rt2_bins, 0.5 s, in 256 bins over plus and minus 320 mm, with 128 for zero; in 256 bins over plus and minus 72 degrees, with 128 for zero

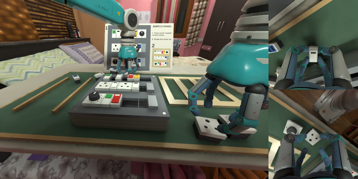R 340 -100 73, 1 1 -100, 1 100 1, 50, tips 0 -32 123, 31 0 123, 0 31 123, -31 0 123. L 596 160 39, 0 2 -100, 46 -89 -2, 32, tips 0 23 123, 22 0 123, 0 -22 123, -22 0 123. Camera 166 22 208, 84 21 -50, 24 -97 0

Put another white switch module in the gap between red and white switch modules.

0 128 128 128 128 128 128 154 128 128 128 128 128 128 128 128 128 128 128 128 101 123 154 127 128 158 224 128 127 127 127 128 128 128 129 127 129 128 127
